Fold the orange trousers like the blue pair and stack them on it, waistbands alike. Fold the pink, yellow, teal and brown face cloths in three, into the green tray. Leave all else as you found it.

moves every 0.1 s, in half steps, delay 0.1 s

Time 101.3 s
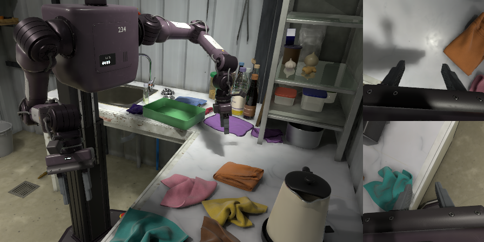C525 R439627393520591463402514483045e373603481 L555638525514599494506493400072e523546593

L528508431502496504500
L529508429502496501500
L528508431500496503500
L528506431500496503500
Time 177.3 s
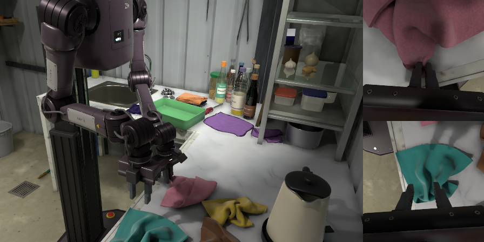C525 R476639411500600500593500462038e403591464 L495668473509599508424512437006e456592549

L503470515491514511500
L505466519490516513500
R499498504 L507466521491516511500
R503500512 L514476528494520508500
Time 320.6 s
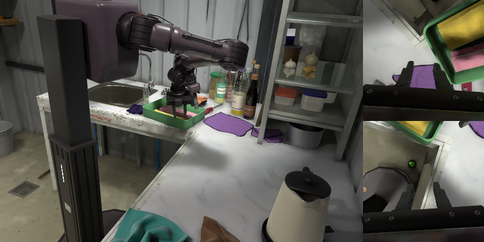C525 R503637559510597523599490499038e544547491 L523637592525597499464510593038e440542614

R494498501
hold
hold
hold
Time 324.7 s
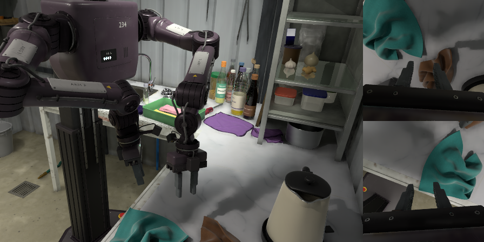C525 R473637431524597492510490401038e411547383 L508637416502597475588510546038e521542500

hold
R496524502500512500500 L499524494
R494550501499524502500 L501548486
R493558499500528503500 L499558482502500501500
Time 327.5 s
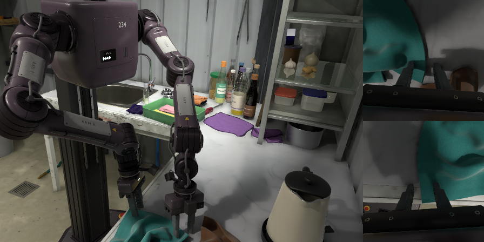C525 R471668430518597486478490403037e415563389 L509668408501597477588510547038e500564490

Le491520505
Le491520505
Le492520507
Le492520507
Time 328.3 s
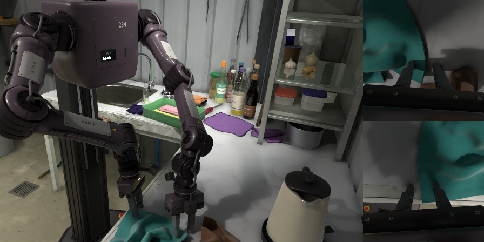C525 R471668430518597486478490403037e415563389 L509668408502597477588510547038e499574495

Le490522510
R499502502500502500497 L498500503499500502497e489522511
Le491514505
hold
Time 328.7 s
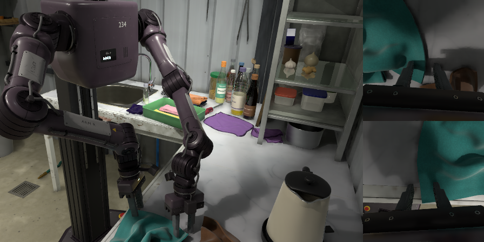C525 R471668430518597486478490403037e415563389 L509668408501597477588510547038e497578499

L498500503
L496500502500500500497
R500500500499500502497
L496500502499500502497
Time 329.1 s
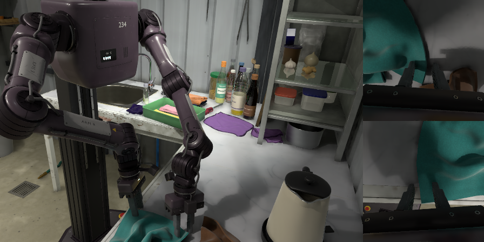C525 R471668430518597486478490403031e415563389 L509668409502597477588509547033e497578498

R500500500498500499497
L498500503499500502497
R499500502500500500497
L498500503500500500497
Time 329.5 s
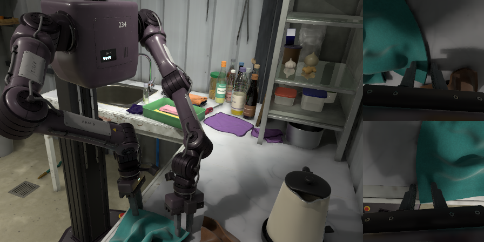C525 R471668430518597486478490403025e415563389 L509668408501597477588510547027e497578498

R499500502500500500497
L498500503499500502497
R499500502500500500497
L499500502500500500497
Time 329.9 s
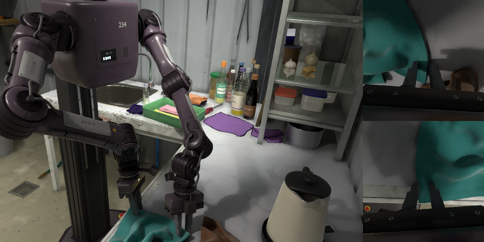C525 R471668430518597486478490403019e415563389 L508668408501597477588510547022e497578498

R500500503500500500497
L499498502497500500497
R500500503500500500497
L499500504500498500497
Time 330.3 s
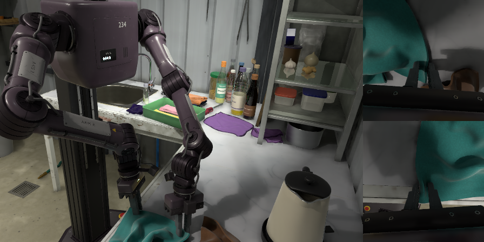C525 R471668430518597486478490403014e415563389 L508668408501597477588511546016e497579499

R500500503500500500497
L500498503500500500497
R500500503500500500497
L502500504500500500497
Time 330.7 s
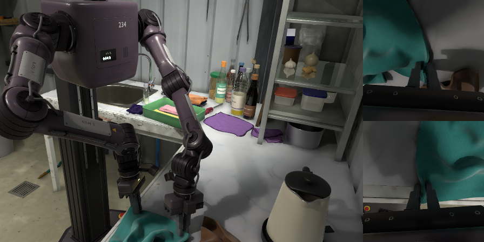C525 R471668430518597486478490403007e415563389 L508668408501597477588511547011e497578498

R500500503500500500497
L501500506500500500497
hold
hold
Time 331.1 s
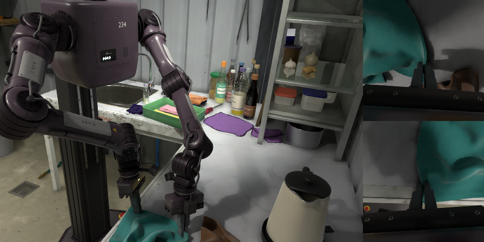C525 R471668430518597486478490403004e415563389 L508668408500597477588511547003e497578498

R499500502 L499500504
R500500500500500500507 L498500503
R498500499 L496500502498500499507
R500500497
R500500497498500499507 L496500502500500500500
R500500497
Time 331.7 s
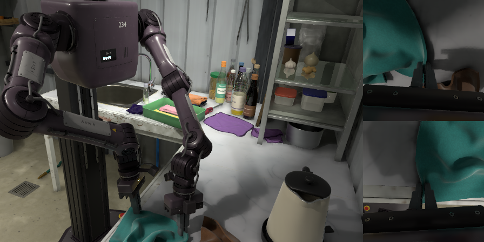C525 R471668429518597485478490403005e414563388 L508668408501597477588511547004e497578498

R498500499 L496498502500500500507
R498500499 L496498502
R498500499 L496500502
R500498497 L496498502
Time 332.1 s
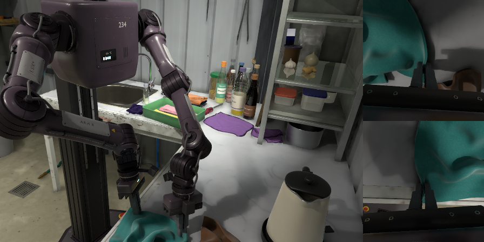C525 R471668429518597485478489403005e414563388 L507668408501597477588510547004e497578498

R500498497 L494498501
R498500499
R498500499 L496498502
R498500499 L495498504
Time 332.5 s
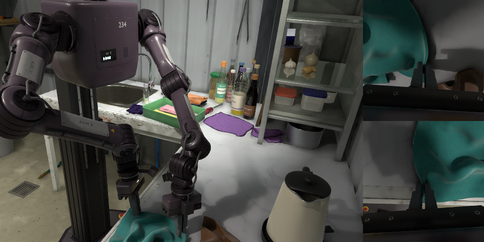C525 R471668428518597485478489403005e413562388 L506668407501597477588510547004e496578498

R498498499 L495498504
R498498499 L496498502
R498500499
R498500499 L496498502
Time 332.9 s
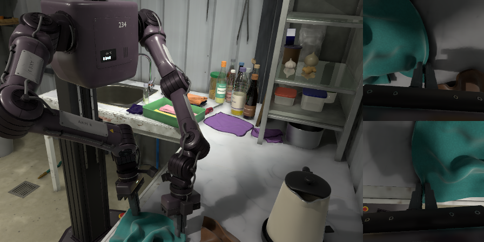C525 R470668427518597485478489403005e413562388 L506668407501597477588510547004e496578498

hold
hold
hold
R502498501500500500490 L499498502500500500490
Le499482484
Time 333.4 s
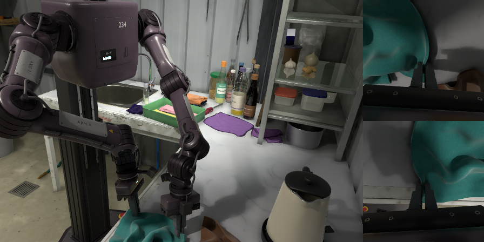C525 R470668427518597485478490403005e413562388 L505668407501597477588510547004e496578497

R499500502 Le503474480
R499500502e507496501 L499498504e503472480
Le500474480
Le497476480
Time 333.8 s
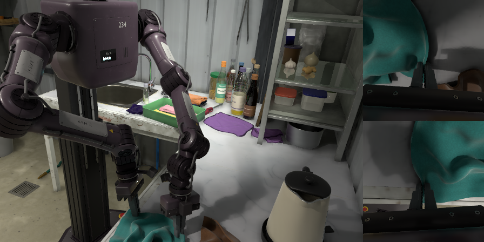C525 R470668427518597485478490403004e413561387 L505668407501597477588510547003e497573494

Le495478481
R500498503 L501496506500498500500
R502492507501506506500 L503490510502486504500e497488488
R503484510503512510500 L505484514505474509500
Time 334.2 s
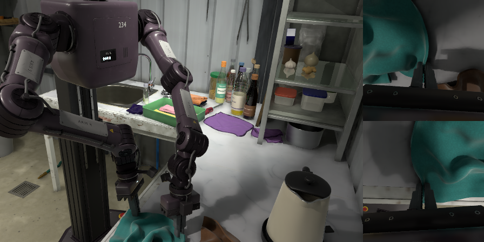C525 R470667427516598485476490403004e414562388 L506667407501597478585511551003e498570492

R504482511501516511500 L505480514505472509500
R504482511501516511500 L505482516507472508500
R504482511501514511500 L505480516507470508500
R503482510501514511500 L503480515507470511500
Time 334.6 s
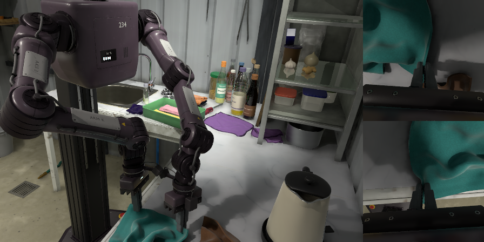C525 R471663429507599486466489407004e420563390 L507663409499598482571513569003e499569492

R501482511501516511500 L503480515507470511500
R504482511501516511500 L503480515505470509500
R504482511501514511500 L506480515507470508500
R505480514501510511500e538486509 L507480518507472508500
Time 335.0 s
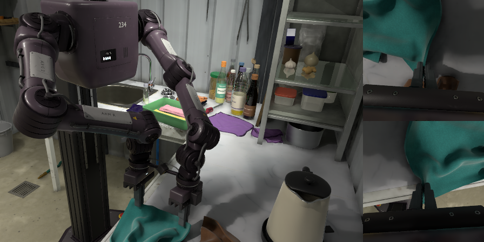C525 R472659431497599487457487411004e426563392 L509660412495599487552514584003e499567491

R509476517501498506500e544468506 L514474531502476507500
R515468519499486502500e542460505 L526468545499478502500
R518466522497480500500e538464507 L531464554497478500500
R516466522497480500500e540462511 L530464553499480502500
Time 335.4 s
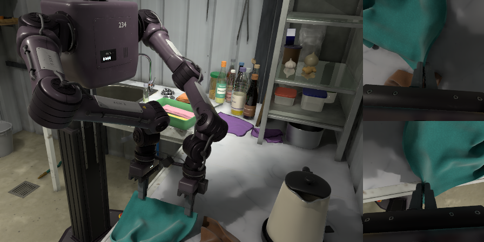C525 R475653434495599486464485408004e435556394 L514653420495599486536515592003e510571503

R514466521499480502500e540458511 L528468549499480502500e539504548
R517466518499480502500e540458513 L527468546499480502500e533504546
R518466519497478500500e538456517 L528468549499480502500e525510547
R517466521497478500500e537456518 L528466549499478502500
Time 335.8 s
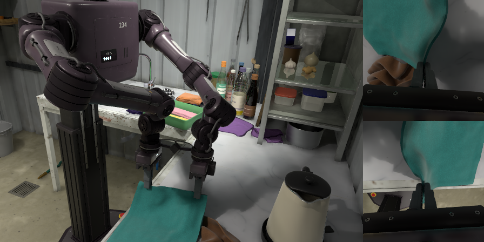C525 R479646438497599484479484404004e443546396 L520646430497599484521517596003e518574515

R516466522499478502500e535452520 L530466549500478500500e529492545
R518468519499478502500e533452520 L530468549500480500500e537476544
R526468512496476499500e532454524 L530468546497478500500e539470548
R531470509496474499500e527464524 L530470549496474499500e537468554
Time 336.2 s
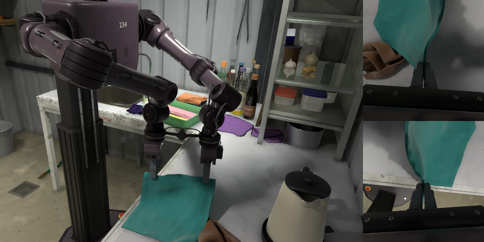C525 R484639442500598482497482402004e451535401 L527639441500598482504518598003e525570527

R534470508496474499500e521470522 L530470549496472499500e533466556
R535470507494474498500e523464526 L530470549494472501500e531462554
R535472507494472498500e524458528 L530470549494474501500e528460555
R535472507493472499500e519464525 L532470547496474499500e525456552
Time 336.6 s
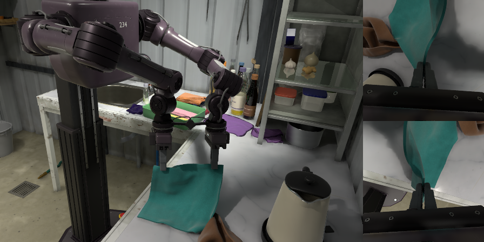C525 R492633444504597478516478404004e456527406 L535633451504597478484523596003e532562540

R535470507494472498500e514474521 L532470547496474499500e521456552
R534470506496474499500 L532472547496472499500e515460552
R534470506496474499500 L530472549496472499500e508470552
R535470504494472498500 L529470548496474499500
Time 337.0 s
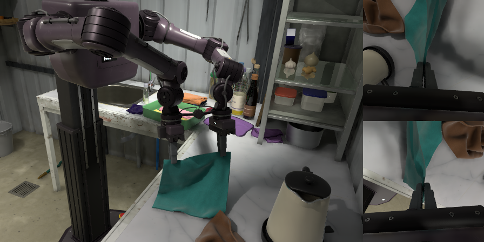C525 R501626445510596476536474410004e458521411 L542626462510596476464526590003e536553552

R541470499494472498500 L526470538494472498500
R545470494495472496500 L524470531495472496500e502478530
R546470490494472495500 L524470528496472495500e503472525
R547470488494472495500 L523468526496472495500e502478524
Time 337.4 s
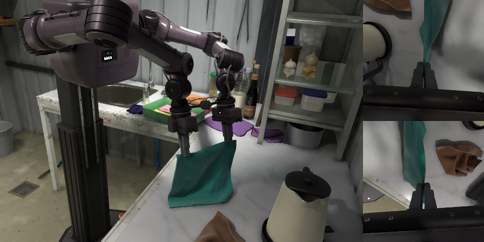C525 R511620445517595474553469421004e459516413 L548620470518595475447531579003e536549561

R549470490494472495500 L522470527495472496500
R549470492495472496500e499494502 L524470528494472495500
R549468492496472495500 L524468528494472495500e498480522
R546472490495472494500 L520470526495472496500e502468514
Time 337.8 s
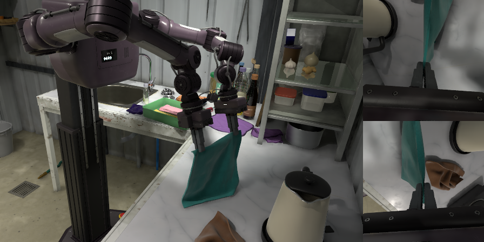C525 R523613443526594476568465436004e458513414 L554614476526593475432536564003e535545567

R541476483494476495500 L516476512496474495500e504472498
R534480476495478496500 L510480500498478496500e507476485
R532482474498480496500 L508482496498480496500e507472481
R532484474498480496500 L506482495498480496500e506476476
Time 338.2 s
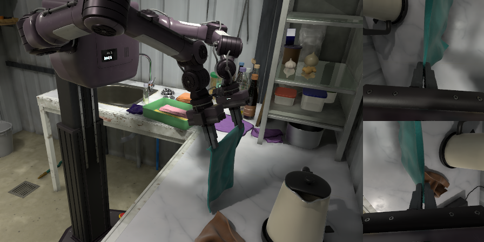C525 R532609439533592478577460450004e457511413 L557609478533592478423540550003e536538566

R532482474496480495500 L506480495498480496500e507472478
R528482476496482495500 L506484499498482496500e505474481
R514490485 L502490501500488497500
L499496502
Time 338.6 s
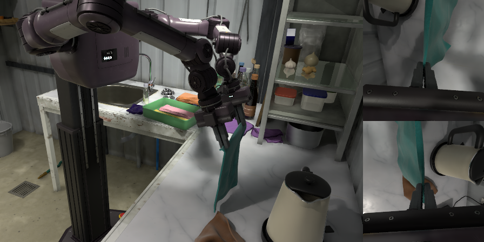C525 R539606435538591481581458460004e456509412 L559606477538591481419542540003e537533563

hold
hold
hold
hold
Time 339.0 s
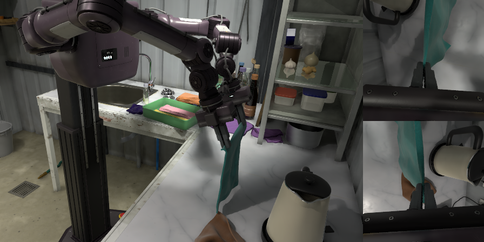C525 R539606435538590481581457460004e456509412 L559606477538591481418542539003e537534562

hold
hold
hold
hold
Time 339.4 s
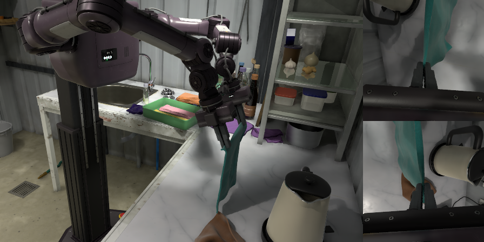C525 R539606435538590481581457460004e456509412 L559606477538591481418542539003e537534562

hold
hold
hold
hold
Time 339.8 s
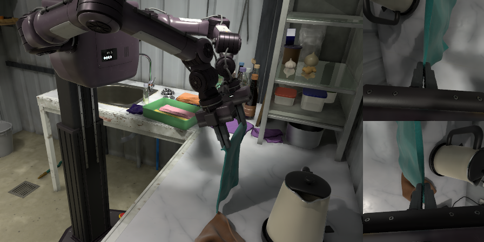C525 R539606435538590481581457460004e456509412 L559606477538591481418542539003e537534562

hold
hold
hold
hold
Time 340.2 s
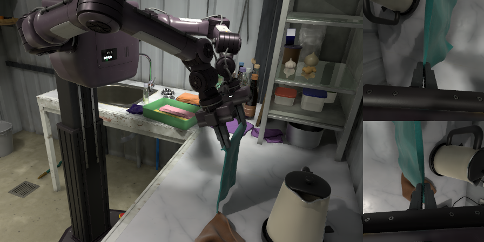C525 R539606435538590481581457460004e456509412 L559606477538591481418542539003e537534562

hold
hold
hold
hold
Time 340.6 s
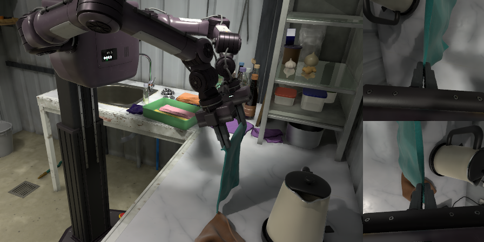C525 R539606435538590481581457460004e456509412 L559606477538591481418542539003e537534562

hold
hold
hold
hold
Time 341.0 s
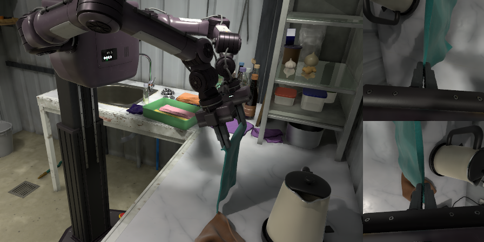C525 R539606435538590481581457460004e456509412 L559606477538591481418542539003e537534562

hold
hold
hold
hold
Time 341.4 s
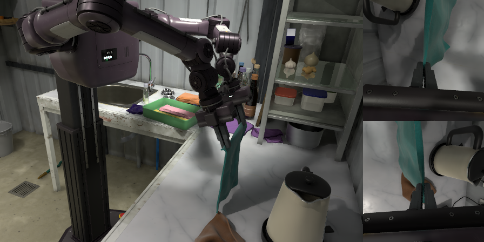C525 R539606435538590481581457460004e456509412 L559606477538591481418542539003e537534562

hold
hold
hold
hold
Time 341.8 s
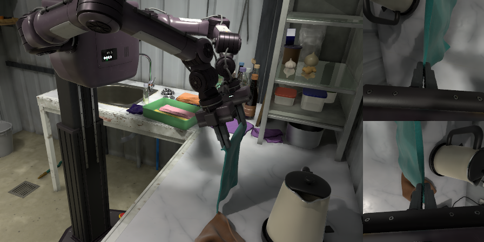C525 R539606435538590481581457460004e456509412 L559606477538591481418542539003e537534562

hold
hold
hold
R496504512 L498502516e500492510
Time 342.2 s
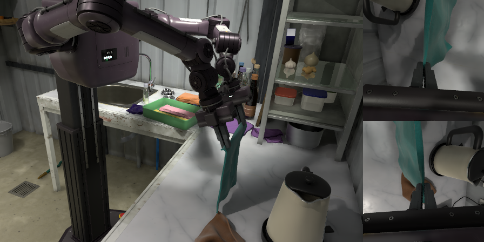C525 R539606435538590481581457460004e456509412 L559606477538591481418542539003e537534562

R498508526 L500506530e494488524
R498510532499500502500 L502508537e494494531
R496510528 L500510536e494500528
R491518518 L496516525
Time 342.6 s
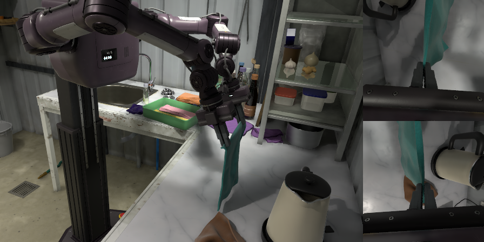C525 R539608442538591482582458461004e459511416 L560608483538591481418542539003e536532569

R485524506 L487522513
R475520503 L477518510
R464514507 L469512514
R460508512 L464508517
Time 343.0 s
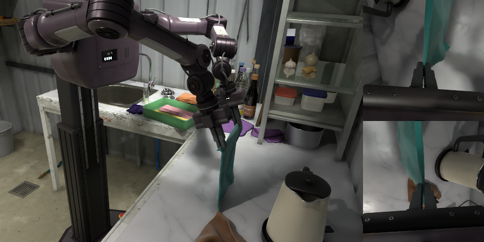C525 R536612444538591482582458461004e459513415 L556612486538591481418542540003e535533571

R461508515 L464506520
R462508513 L464508520
R463508512 L465508519
R464508510 L467508517
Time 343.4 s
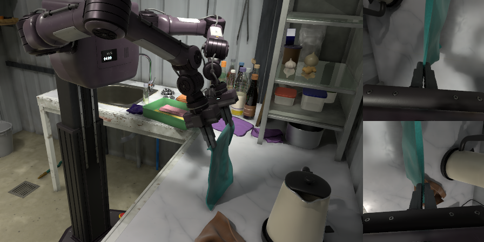C525 R528613448538591482582458461004e458513413 L549614490538591481418542539003e534534574

R463510509e500498500 L467508517
R464514510 L469512517
R467516510 L471516515502500501500
R468518508500502503500 L473518515503500502500
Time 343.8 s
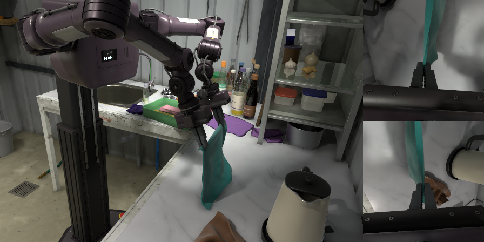C525 R522616451538591482582458461004e458513413 L542616493537591481418542540003e533536575

R471518508 L475516513
R480512503 L483510509
R490504497499500502500
hold
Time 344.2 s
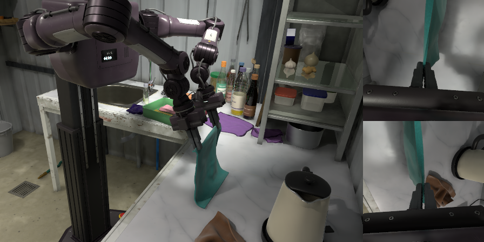C525 R519619452537591482582459460004e458515413 L539619494537591482418541540003e533537575

hold
hold
hold
hold
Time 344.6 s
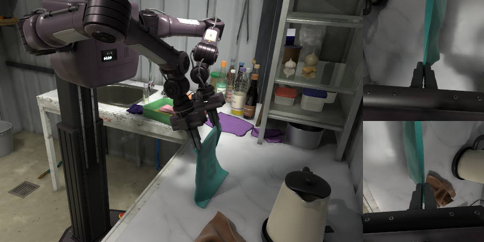C525 R519619452537591482582459461004e458514413 L539619494536591482418541540003e533537576

hold
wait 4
R481516505500502503500 L483516509503500502500
R466532514502502507500 L468532516504500505500
R459538517502500507500 L463536519504500508500
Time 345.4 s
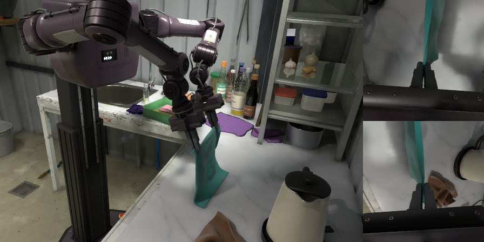C525 R516622454535592483583461460004e459517413 L536622496535592483417539540003e533538575

R461538518502500507500 L463536519504500508500
R461538518502502507500e510522510 L461538518505500506500e502510497
R461538518504502508500e511520509 L461538518504500505500e502510494
R462538516504500508500 L462536516504500508500
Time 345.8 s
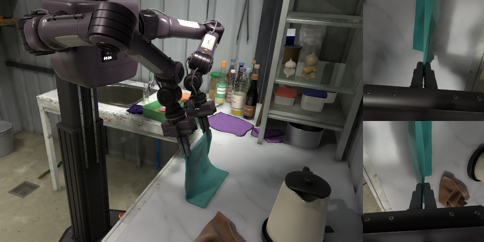C525 R509630458530594485585467459004e461521415 L529631500530594485415533541003e533540575

R462538516504500508500 L462536516504502508500
R462536516504500508500 L462536516504502508500
R462536516503500510500 L462536516504500508500
R462536516503500510500 L464536517505500509500
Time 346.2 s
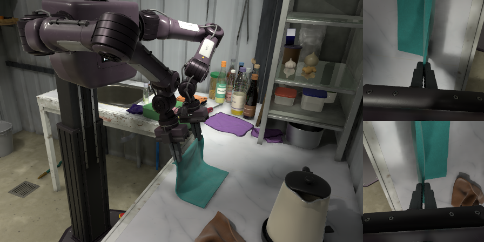C525 R501639462524596488587473458004e462527415 L521639503524596488413527542003e533544575

R463536515505500509500 L464536517505500509500
R465538516505500509500 L465536516504500508500
R465538516504500508500e506526505 L465536516504500508500
R463538515504500508500e504524511 L465536516504500508500
